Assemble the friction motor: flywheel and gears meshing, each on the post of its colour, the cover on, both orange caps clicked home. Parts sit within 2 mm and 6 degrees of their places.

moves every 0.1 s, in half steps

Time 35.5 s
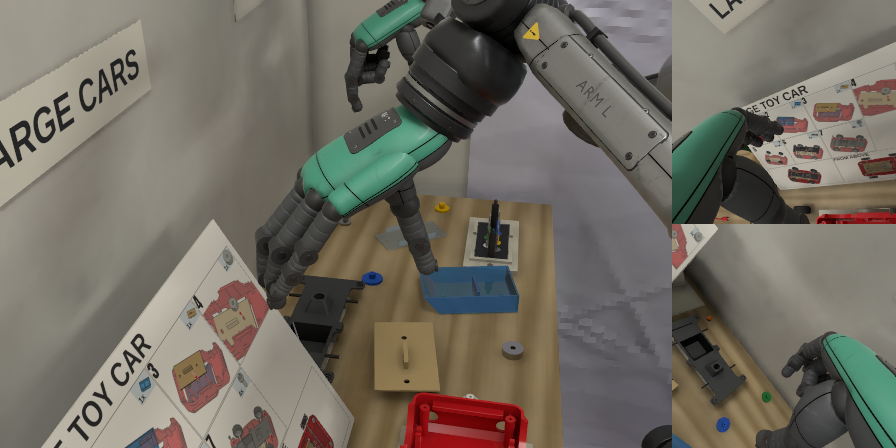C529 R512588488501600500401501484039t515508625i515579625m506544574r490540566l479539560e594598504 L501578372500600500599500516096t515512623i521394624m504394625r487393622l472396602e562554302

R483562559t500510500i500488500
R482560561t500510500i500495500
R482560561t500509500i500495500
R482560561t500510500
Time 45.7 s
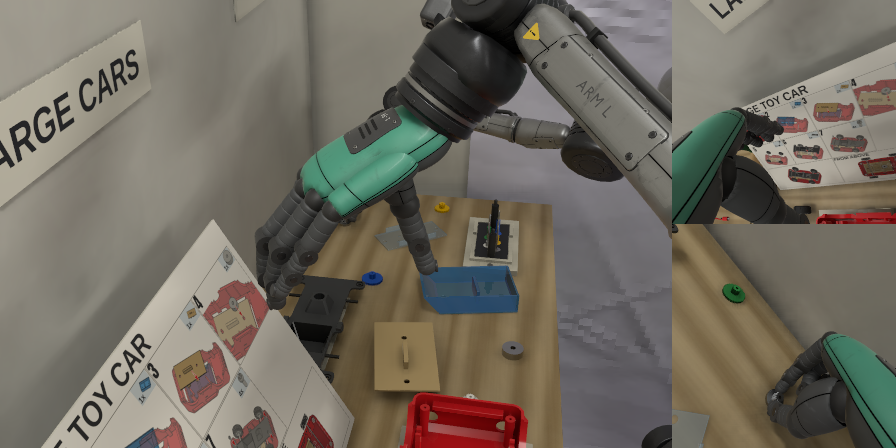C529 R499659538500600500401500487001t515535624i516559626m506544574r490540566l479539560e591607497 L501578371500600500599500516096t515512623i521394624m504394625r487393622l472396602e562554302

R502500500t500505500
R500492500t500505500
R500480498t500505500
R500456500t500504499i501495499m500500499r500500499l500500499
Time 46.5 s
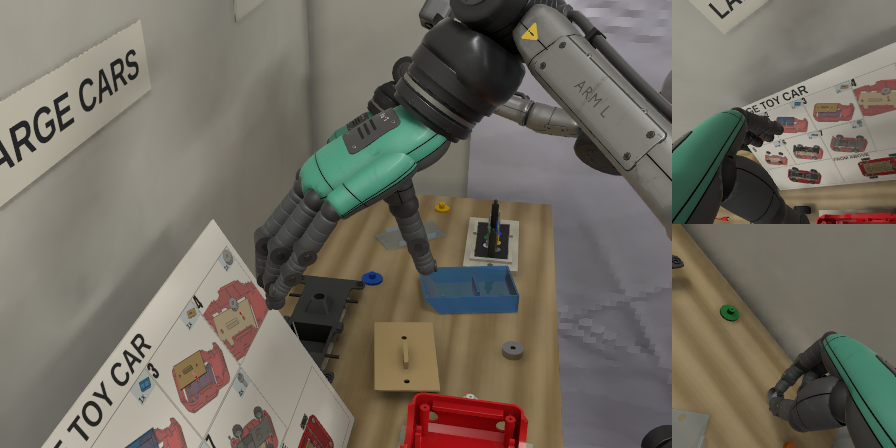C529 R504644536500600500401500487000t515540625i516559626m507544571r491540563l479539557e598606500 L501578371500600500599500516096t515512623i521394624m504394625r487393622l472396602e562554302

R591466456500490500500m500500497
R601486452500488500500
R603494454498490498500m500500497r499501498l500501499
R601500452498490498500
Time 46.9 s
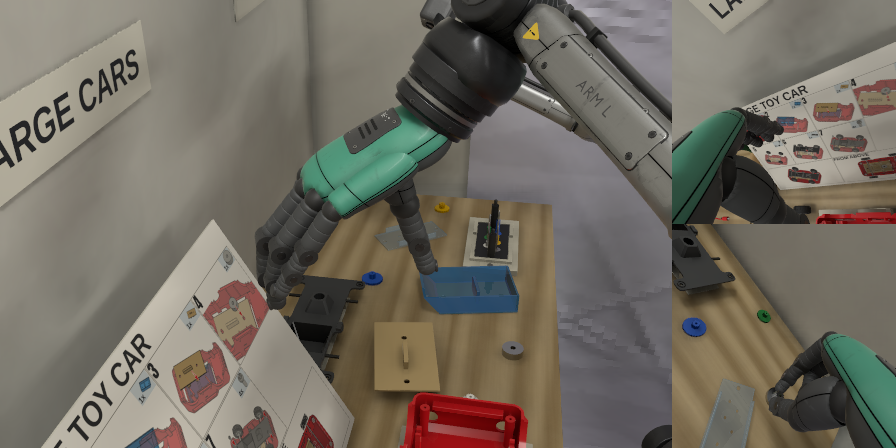C529 R523639527499600501402499481000t515540625i516559626m507544568r490540560l479539555e616613495 L501578371500600500599500516096t515512623i521394624m504394625r487393622l472396602e562554302

R601502452498490498500
R603502452500492498500
R601502452500492498500
R595502453498492498500
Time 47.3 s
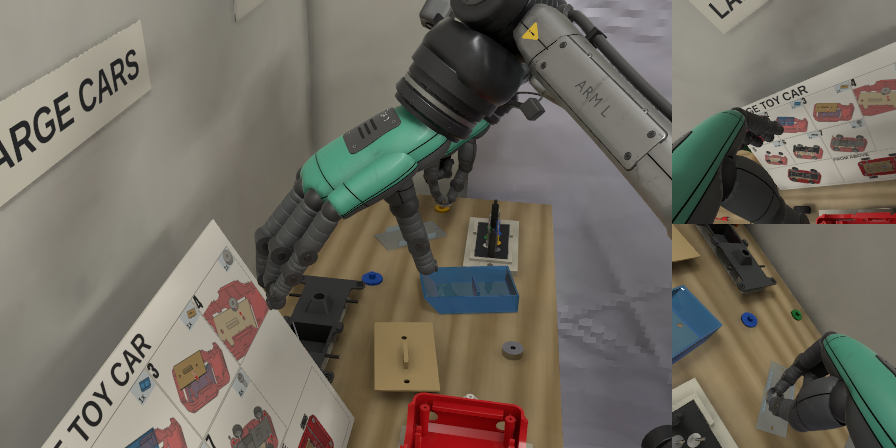C529 R543639517499600501403500475000t515540625i516559626m507544567r490541559l479540554e633617485 L501578371500600500599500516096t515512623i521394624m504394625r487393622l472396602e562554302

R587502458498492498500
R572502466498492498500
R557506474
R534510483
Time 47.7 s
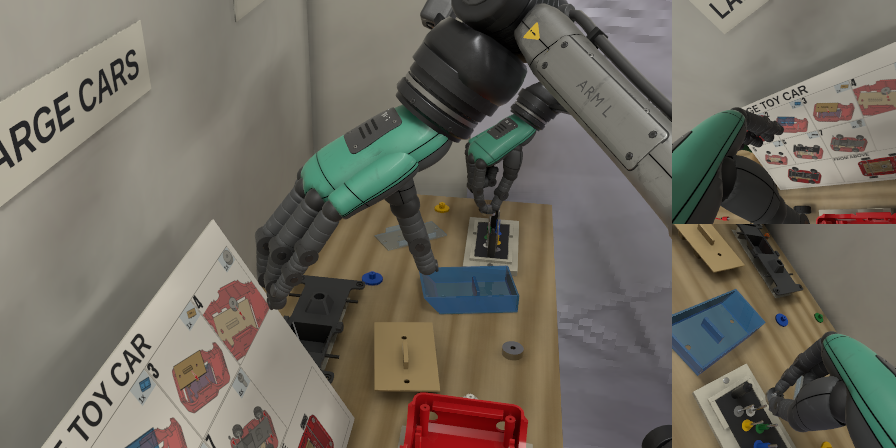C529 R558639510500600500404500470000t515540625i516559626m507544567r490541559l479540554e645618475 L501578371500600500599500516096t515512623i521394624m504394625r487393622l472396602e562554302

R515514492500498500500
R504510497500498500500
hold
hold
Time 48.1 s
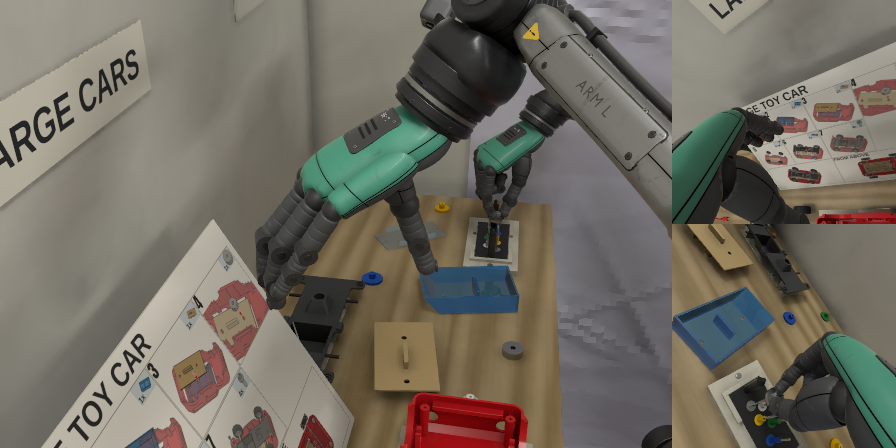C529 R560642509500600500405500470000t515540625i516559626m507544567r490541559l479540554e647618473 L501578372500600500599500516096t515512623i521394624m504394625r487393622l472396602e562554302

hold
hold
R502502498502500502500
R503506496503500506500
R505510495503500506500
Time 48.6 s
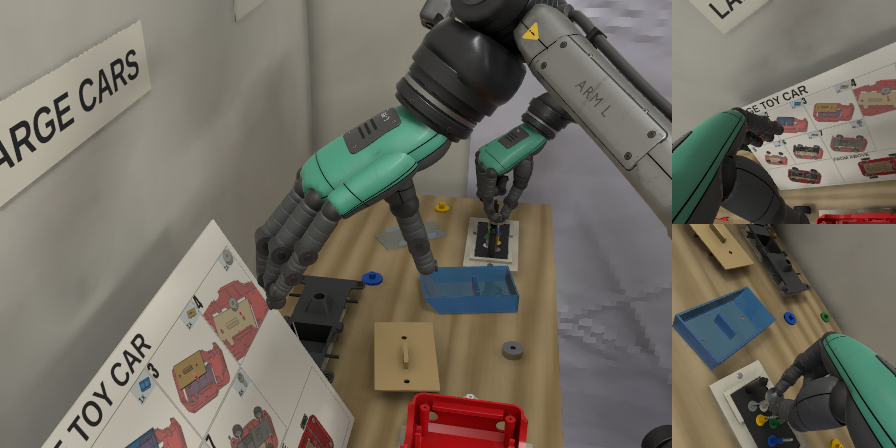C529 R560642508498600501405498470000t515540625i516559626m507544567r490541559l479540554e647618472 L501578371500600500599500516096t515512623i521394624m504394625r487393622l472396602e562554302

R504510499
R502510500
R500510500
R500512500
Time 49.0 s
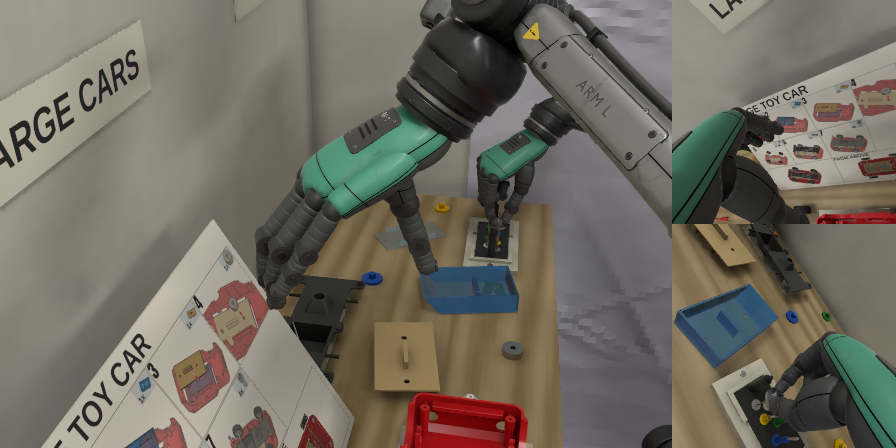C529 R561645508497600502405498470000t515540625i516559626m507544567r490541559l479540554e648619470 L501578371500600500599500516096t515512623i521394624m504394625r487393622l472396602e562554302

R500512502
R500510502498500500500
R498510500496500501500
R498510500
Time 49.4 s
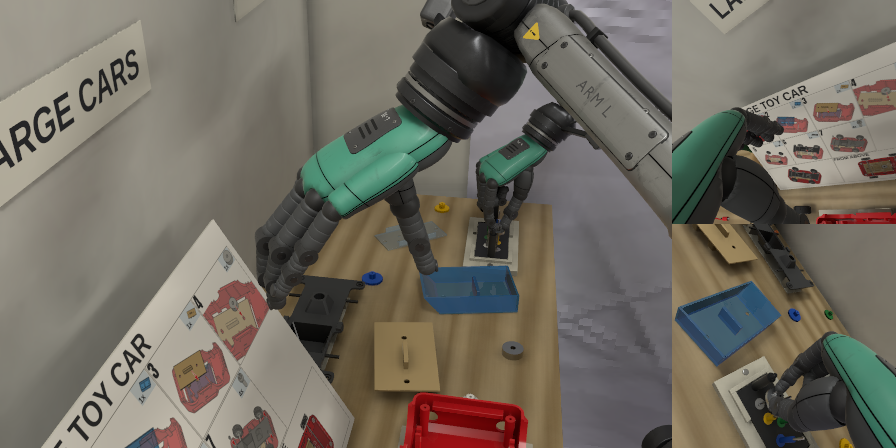C529 R561647508497600500405497470000t515540625i516559626m507544567r490541559l479540554e648619469 L501578371500600500599500516096t515512623i521394624m504394625r487393622l472396602e562554302

R500512500
R500510500
R500510500
R500510500
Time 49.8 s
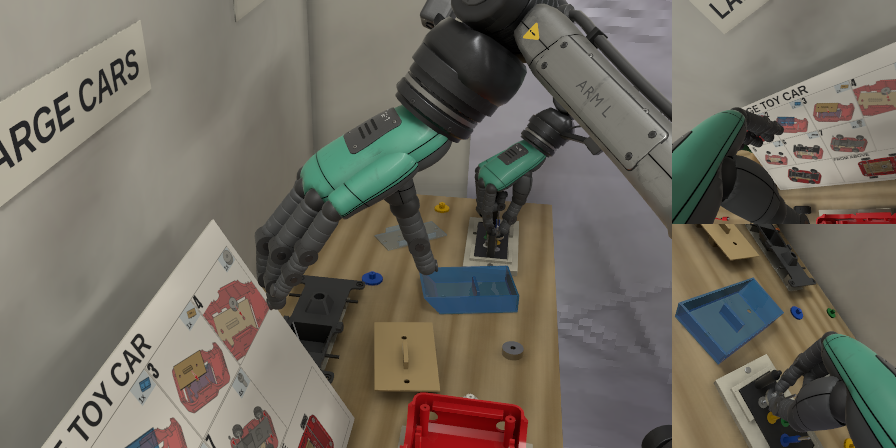C529 R560649508497600500405497470000t515540625i516559626m507544567r490541559l479540554e647619469 L501578371500600500599500516096t515512623i521394624m504394625r487393622l472396602e562554302

R502512500
R502512500
R500512500
R500510500
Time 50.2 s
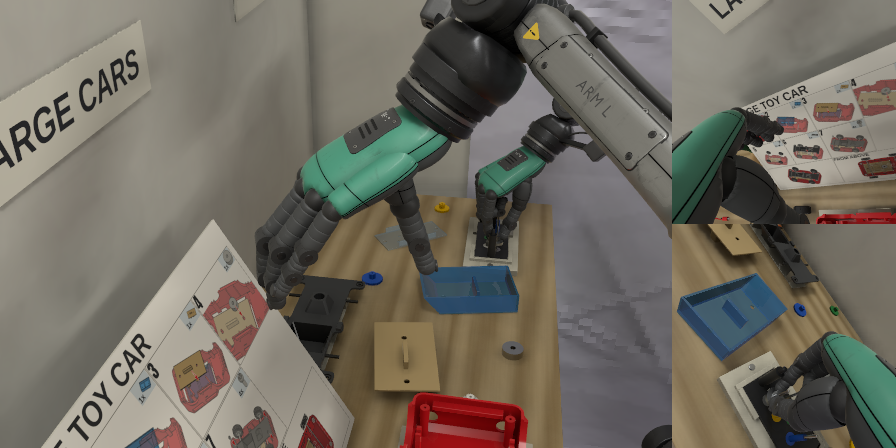C529 R561652508497600500405497470000t515540625i516559626m507544567r490541559l479540554e648620468 L501578371500600500599500516096t515512623i521394624m504394625r487393622l472396602e562554302

R500510500
R500512500
R500512500
R500508500t501505498i500496499r500501500
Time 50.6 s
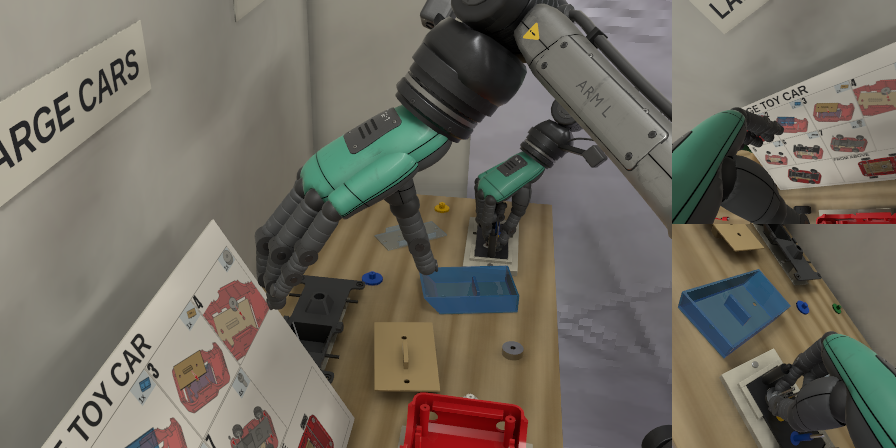C529 R561654508497600500405497470000t516540625i516559625m507544567r490541559l479540554e647620467 L501578371500600500599500516096t515512623i521394624m504394625r487393622l472396602e562554302

Rm500500501
hold
Rr500500501
R500500500
Rt500502499i500498499
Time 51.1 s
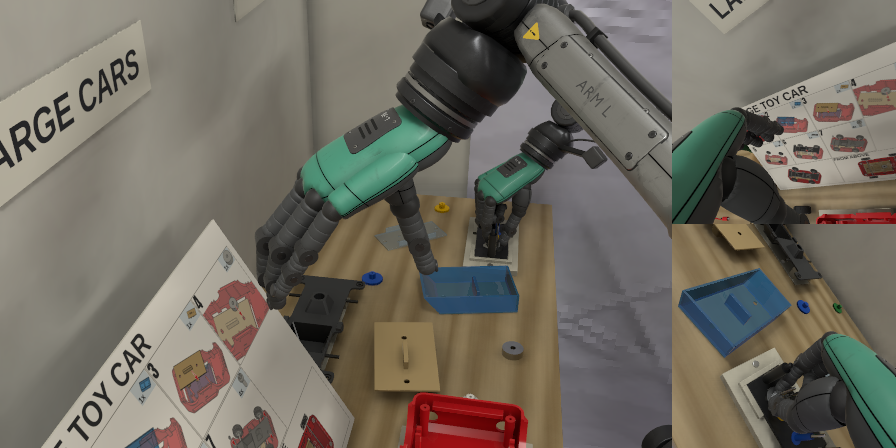C529 R561654508497600500405497470000t516540624i516560626m507544568r490541560l479540554e647620467 L501578371500600500599500516096t515512623i521394624m504394625r487393622l472396602e562554302

R500498500t500499500i500501500r500500499
R500492500
R500480500t500498500i500502500
R500460500t500498500i500502500
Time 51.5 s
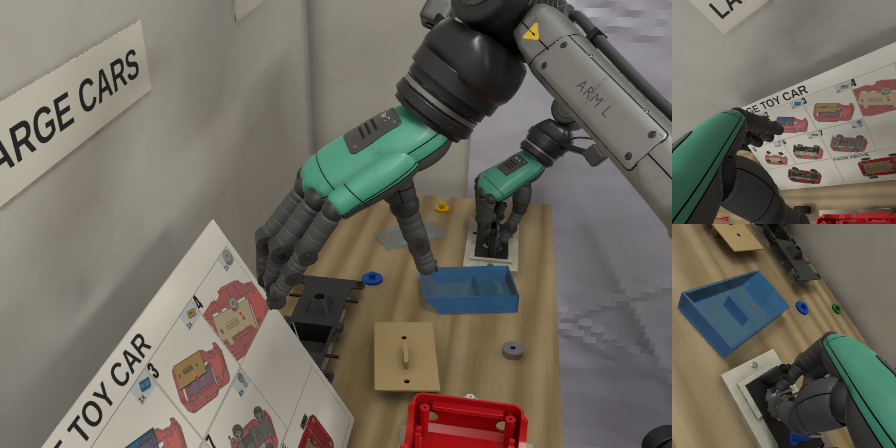C529 R561653508497600500405497470000t516538624i516561626m507544568r490541560l479540554e648620468 L501578371500600500599500516096t515512623i521394624m504394625r487393622l472396602e562554302

R500438498t500497500i499504500
R496436484500494498500t499489500i499508500m500500502r500500502l500500502
R491448461500486498500i499505500m500499504r500500503
R485468444500476500500i500502500m500499505r500500504
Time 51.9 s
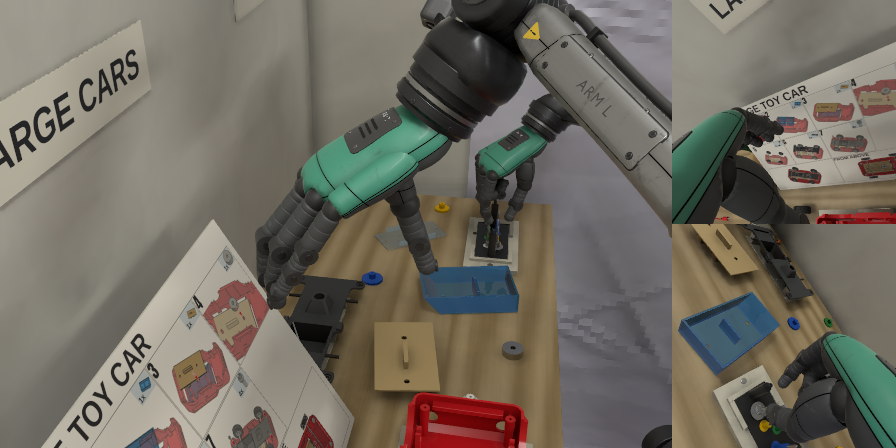C529 R560641505498600500406498466011t515529624i515568626m507544570r490541561l479540556e648618472 L501578371500600500599500516096t515512623i521394624m504394625r487393622l472396602e562554302

R481484432500466500500l500500502
R478496424500460500500r500500502
R477500420500460498500m499500502r500500502l500500502
R477500416500460498500e479506513
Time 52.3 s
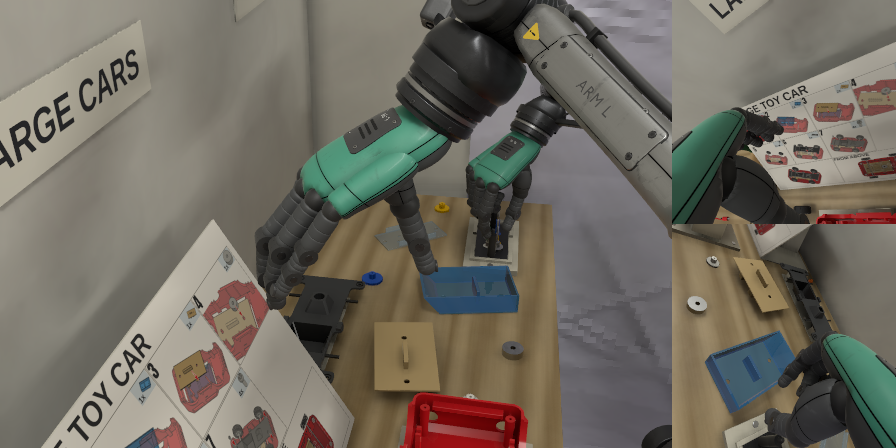C529 R555640490498600500418498443014t515527624i515567626m507543573r490541564l478540558e646617474 L501578371500600500599500516096t515512623i521394624m504394625r487393622l472396602e562554302

R477498414500460500500l500500501e476506515
R477498414500460500500r500499501
R477498414500460500500l501499501
R477500414500460500500
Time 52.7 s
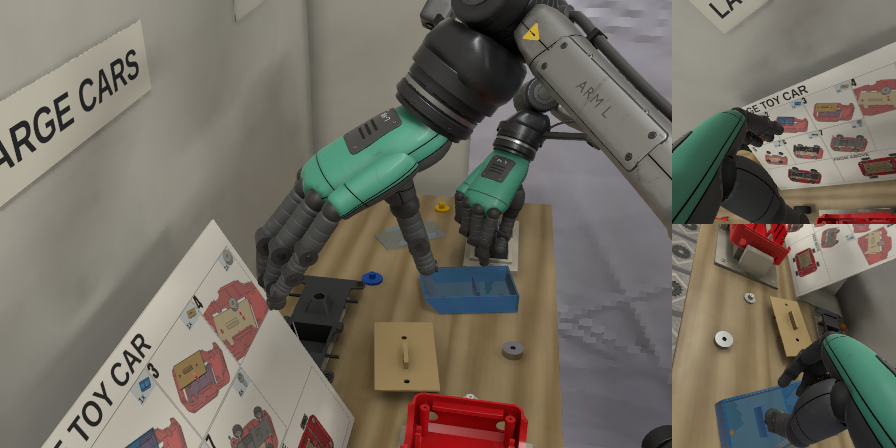C529 R551639473499600500437499422014t515527624i515567626m506543574r490540566l478540559e640618479 L501578371500600500599500516096t515512623i521394624m504394625r487393622l472396602e562554302

R475500417500460500500
R475498417500460500500
R475498415498460500500
R477498414498460500500
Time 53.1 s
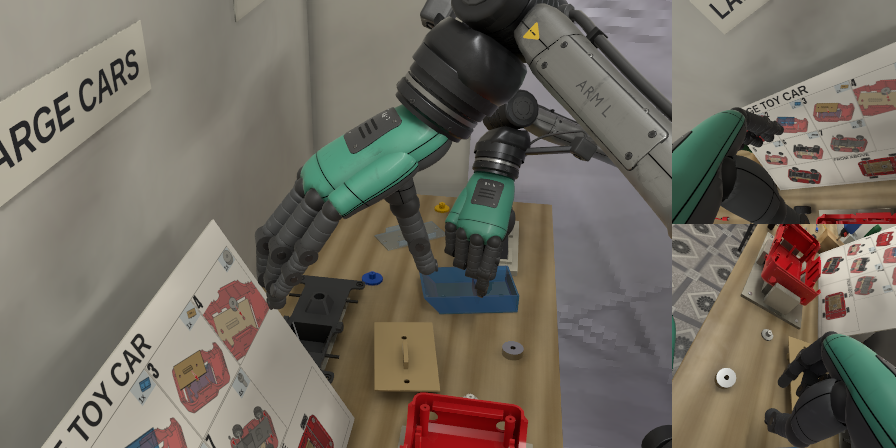C529 R546639455499600500462500408014t515527624i515567626m506543574r490540566l479539559e630618485 L501578371500600499599500516096t515512623i521394624m504394625r487393622l472396602e562554302

R477500414498460500500
R477500420500460500500e419504515
R478502428500460500500e418504507
R482502440500460500500e424500502
